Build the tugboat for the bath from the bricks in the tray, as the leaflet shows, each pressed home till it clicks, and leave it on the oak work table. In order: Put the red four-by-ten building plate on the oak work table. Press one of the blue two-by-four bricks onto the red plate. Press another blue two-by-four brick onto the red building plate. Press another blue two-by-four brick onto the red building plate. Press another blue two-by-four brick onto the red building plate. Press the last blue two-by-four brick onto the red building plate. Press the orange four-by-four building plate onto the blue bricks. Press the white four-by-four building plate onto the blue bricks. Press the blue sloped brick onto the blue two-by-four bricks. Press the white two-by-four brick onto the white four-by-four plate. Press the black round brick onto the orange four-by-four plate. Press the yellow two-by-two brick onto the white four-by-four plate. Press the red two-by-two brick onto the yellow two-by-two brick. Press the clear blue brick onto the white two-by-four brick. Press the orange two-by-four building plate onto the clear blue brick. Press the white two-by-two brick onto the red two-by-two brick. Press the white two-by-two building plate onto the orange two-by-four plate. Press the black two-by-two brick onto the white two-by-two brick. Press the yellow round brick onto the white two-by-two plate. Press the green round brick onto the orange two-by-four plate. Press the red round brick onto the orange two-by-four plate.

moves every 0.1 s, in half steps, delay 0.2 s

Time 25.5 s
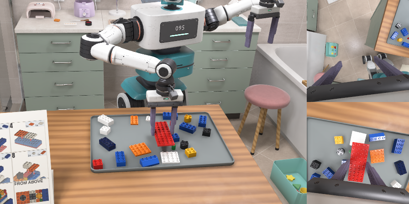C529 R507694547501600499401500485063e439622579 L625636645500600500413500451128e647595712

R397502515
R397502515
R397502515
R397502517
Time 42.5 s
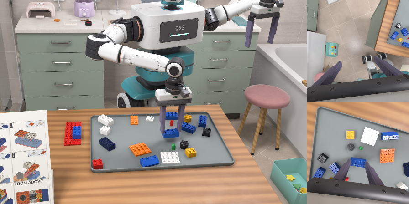C529 R523693552500600500404500471056e451619575 L625636645500600500413500451128e647595712

R408492503502460502500
R402498503502460502500
R402500501500460500500
R402500501500458500500
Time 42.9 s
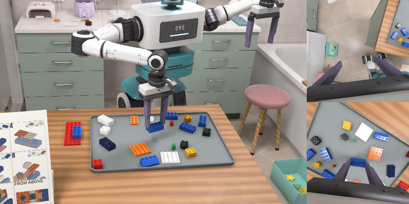C529 R501689553500600500419500441056e434620582 L625636645500600500413500451128e647595712

R402500501500458502500
R402500501500460502500
R402502503500460502500
R402502503500460502500
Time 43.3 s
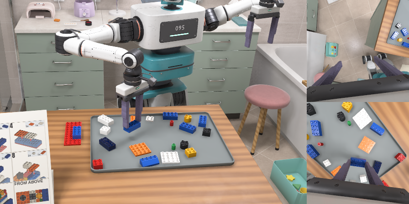C529 R481689553501600500439500421056e417624593 L625636645500600500413500451128e647595712

R402500501500460502500
R402500501500458500500
R402500503502458500500
R402500503500460502500
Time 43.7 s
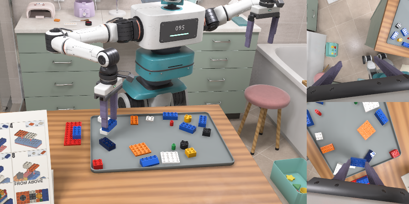C529 R457689553501600500470500405056e406627607 L625636645500600500413500451128e647595712

R404500501500460502500e476516549
R406502501500460502500e482520543
R412502500500462502500
R428506502500470502500
